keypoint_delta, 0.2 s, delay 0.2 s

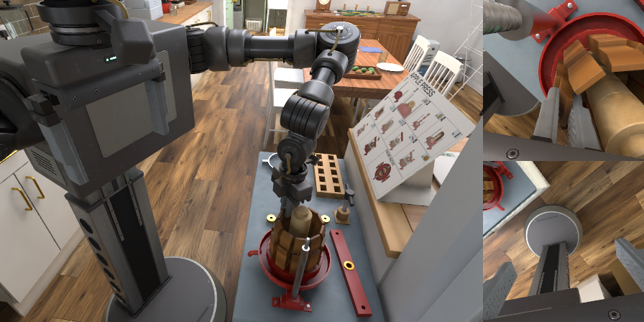R -139 186 279, 0 100 0, -53 0 -85, 110. L 133 560 531, 0 100 0, 47 0 -88, 11. Base. Camera 1502, 1 60 80, 100 -1 0

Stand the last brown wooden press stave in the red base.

R500500500 L500504500495501509505501490 B500500500
